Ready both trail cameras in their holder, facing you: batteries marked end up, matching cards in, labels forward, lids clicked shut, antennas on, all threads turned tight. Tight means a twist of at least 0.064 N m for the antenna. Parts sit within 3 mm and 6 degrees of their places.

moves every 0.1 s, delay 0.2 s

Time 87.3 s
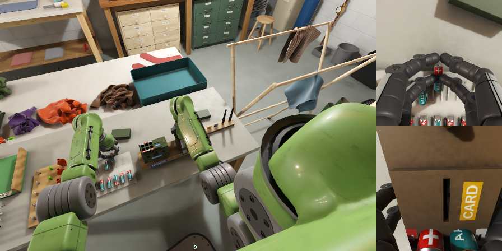C551 R496682366500600501540501408100t518442647i518558646m482558646r482442646e526627295 L409686354496599510592500540000t518507645i518493644m482490646r482508645e435606276

Lt500501500i500499500m500503499r500497499
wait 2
Lt500498499i500503499m500506497r500494497
hold
Lm500506498r500494498
hold
Ri500500501 Lt500501501i500499501m500503500r500497500
hold
Lt500499500i500501500m500505498r500495498
Lt500497499i500503499m500507498r500493498
Lt500502501i500497502m500500501r500502501
hold
Ri500500499 Lr500503501
hold
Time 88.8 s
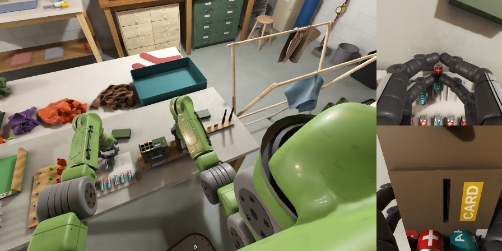C551 R496682366500600501540501408100t518442647i518558647m482558646r482442646e526627295 L409686354496599510592500540000t518508645i518493645m482490646r482508646e435606276

Ri500500499
hold
hold
hold
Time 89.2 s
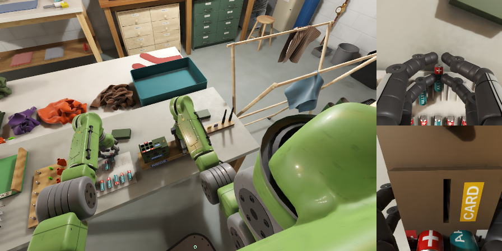C551 R496682366500600501540501408100t518442647i518558646m482558646r482442646e526627295 L409686353496599510592500540004t518510646i518490647m482490646r482511647e435606276

hold
hold
hold
Lr500499500
Lm500499501
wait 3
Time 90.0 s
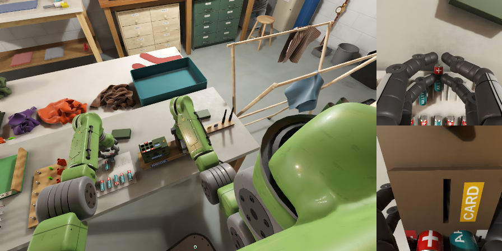C551 R496682366500600501540501408100t518442647i518558646m482558646r482442646e526627295 L409686353496599510592500540004t518510646i518490647m482490647r482510647e435606276

hold
Ri500500501
hold
Lm500501500
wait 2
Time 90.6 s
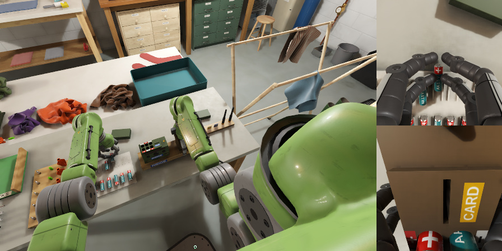C551 R496682366500600501540501408100t518442647i518558647m482558646r482442646e526627295 L409686353496599510592500540004t518510646i518490647m482489647r482510647e435606276

hold
Ri500500499
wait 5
Lm500502500
hold
hold
R500482498 Lt500503500i500496500m500498499r500503500
R500459498 Lt500506500i500494500m500494499r500507500
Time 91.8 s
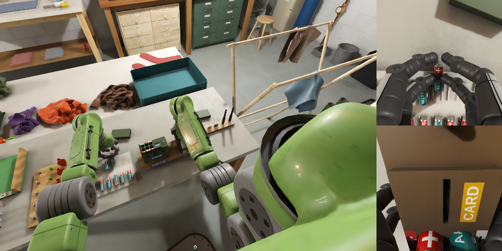C551 R496682366500600501540501408100t518442647i518558646m482558646r482442646e526627294 L409686353496599510592500540004t518510646i518490647m482490647r482510647e435606276

R500447499 L501501498m500493500r500507500
R500448499 Lm500493500
R495453505 L498501502m500497500r500501500
R488462513 L496504505500498500500m500500501
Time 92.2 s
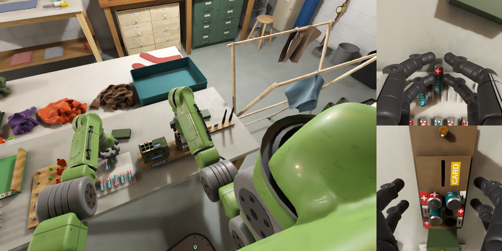C552 R497668365500600500540500408100t518442647i518558646m482558646r482442646e526621294 L409686353496599509592500540013t518515646i518486647m482486646r482515647e435606275

R478480526 L496503505m500501500
R472497533 Lm500501500
R480501522
R493499506
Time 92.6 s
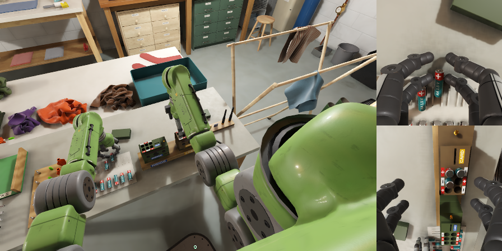C551 R491653372500600500540500408100t518442647i518558646m482558646r482442646e521611304 L408687355496599509591500541016t518516646i518484647m482483647r482516647e433604279

hold
hold
hold
L500499498
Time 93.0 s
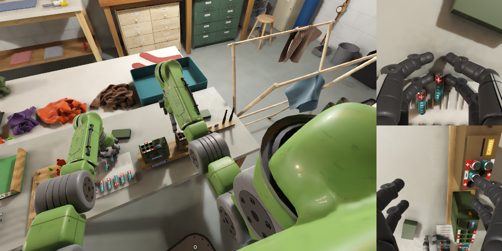C552 R487653377500600500540499408100t518442647i518558646m482558646r482442646e518609308 L408688355496599509591500541016t518516646i518484647m482484646r482516647e434604277

R500501500 L500499497
R500501499
hold
hold
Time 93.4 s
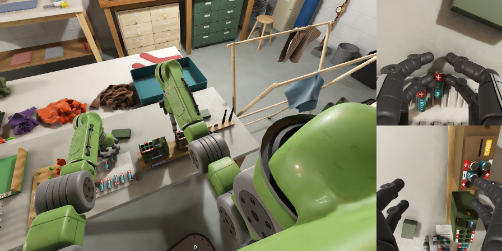C552 R486653377500600500540500408100t518442647i518558646m482558646r482442646e518610309 L408687355496599509591500541016t518516646i518484647m482484646r482516647e434604277

R500505498 Lt500498500i500502500m500502500r500498500
R500512498 Lt500495500i500504500m500504500r500495500
R500515499 Lt500499500i500501500m500501500r500499500
R500514499 Lt500496499i500507498m500506498r500493498
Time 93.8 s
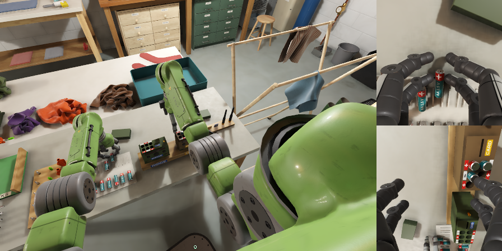C552 R486654377500600500540500408100t518442647i518558646m482558646r482442646e518610309 L408687354496599509591500541015t518516646i518485647m482484646r482516647e434604277

R501514497 Lt500496498i500508497m500508497r500491497
R502508497i500497503 L501496499501500500500t500495498i500509497m500509497r500491497
R508495496501500503500i500496503 L506476498504502500500r500492497
R517481494500500505500i500496503 L513455497507503500500
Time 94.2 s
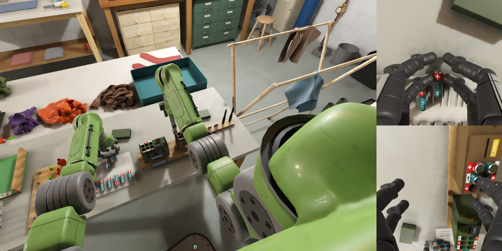C551 R486657378501600499540499409103t518442647i518561644m482558646r482442646e517611310 L408687355496599510591500541005t518511646i518490645m482486646r482513646e434604278

R534483491499500508500i500498501 L523446493512505500500
R549498487498500510500 L532446490517508500500e518521458
R556508486496500511500i500501499 L536448489520509500500
R554510488495500511500 L536450491521509500500
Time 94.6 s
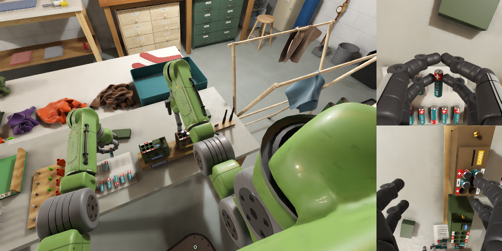C552 R494653375495600497541499409099t518442647i518557647m482558646r482442646e523610306 L414672353496598521593496537000t518509645i518495644m482487646r482512646e439608265

R533507493497500506500 L538454494521510499500
R510503498 L541460496523511499500
L546473498525512499500
R498499499500500500500 L552486499527512499500
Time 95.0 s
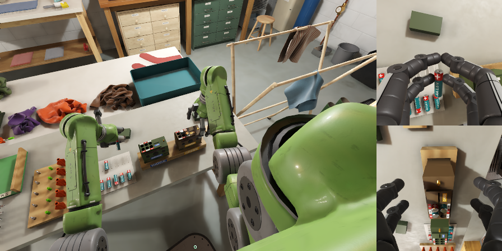C551 R514656372481598492540501409100t518442647i518558647m482558646r482442646e533613302 L429649352501586551597487520000t518509645i518495644m482487646r482512646e446617248

L558494501529513499500
L560500502529513499500
L560503502529513499500
L559504503530513499500
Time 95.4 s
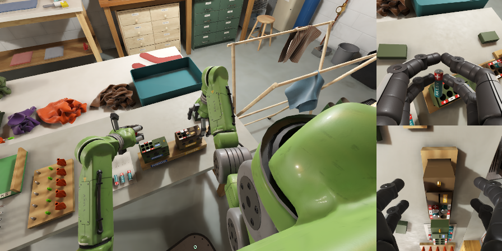C552 R514656372481598492541500409100t518442647i518558646m482558646r482442646e535613302 L452641353513560579599483496000t518509645i518495644m482487646r482512646e453627230

R499500499 L555504503529513499500
L553504503527512499500
L545505505522509499500
L535508509517507500500
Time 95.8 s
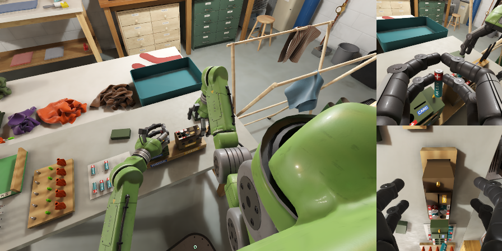C552 R514656372481598492541500409100t518442647i518558646m482558646r482442646e534613302 L478642355530523593595490472000t518509645i518495644m482487646r482512646e455636220

L530509511513506500500
L520506508509504500500
hold
L501500498
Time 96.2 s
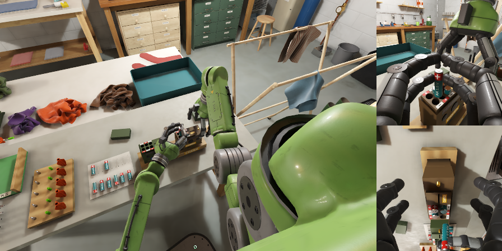C552 R514656372481598492541500409100t518442647i518558646m482558646r482442646e534613302 L495645359541498591591499459000t518509645i518495644m482487646r482512646e457644226

L500499497500500500500
hold
hold
hold
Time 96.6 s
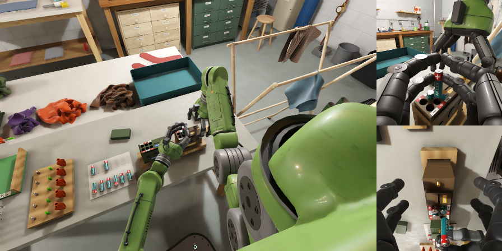C552 R514656371481598492541500409100t518442647i518558646m482558646r482442646e534613302 L497645360542495591591500458000t518509645i518495644m482487646r482512646e458645227

hold
R500499499 L499500500
hold
hold
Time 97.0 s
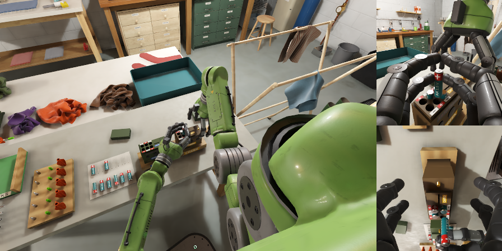C552 R514656372481598492541500409100t518442647i518558646m482558646r482442646e534613302 L497645360542495591591500458000t518509645i518495644m482487646r482512646e458645227

L500501499
L499503499
L499503499500500499500
L499503499
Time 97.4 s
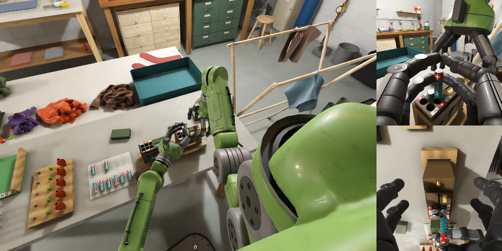C552 R514656372481598492541500409100t518442647i518558646m482558646r482442646e534613302 L497646360542495591591500458000t518509645i518495644m482487646r482512646e458645227

L499504498
L499504498501500499500
L499503499
L500503499500500500500
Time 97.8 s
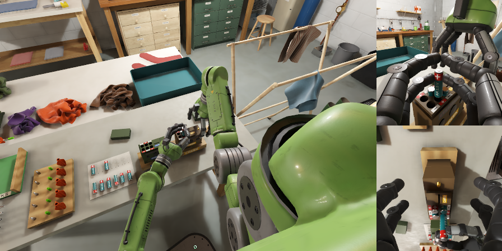C552 R514656372481598492541500409100t518442647i518558646m482558646r482442646e534613302 L497648360542495591591500458000t518509645i518495644m482487646r482512646e458645227

L500503498
L500502498
hold
hold
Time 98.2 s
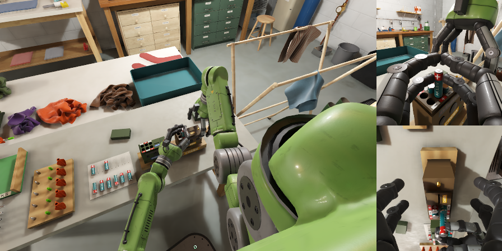C552 R514656372481598492541500409100t518442647i518558646m482558646r482442646e534613302 L497649360541494591591499458000t518509645i518495644m482487646r482512646e458646228

Li500501499
Lt500501500i500498500m500505498r500495498
Lt500505502i500492502m500500499r500501500
Lt500508502i500489503m500496500r500505500
Li500490502r500505500
Lm500496501
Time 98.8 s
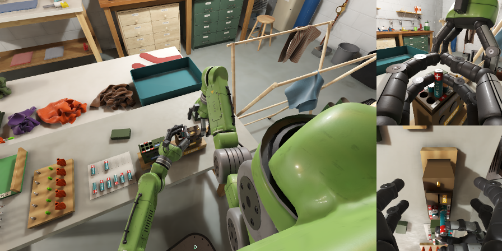C552 R514656372481598492541500409100t518442647i518558646m482558646r482442646e534613302 L497650361541494591591499458002t518510645i518493644m482486646r482513646e458646228

Lt500502500m500498500
Lm500499500
hold
hold
hold
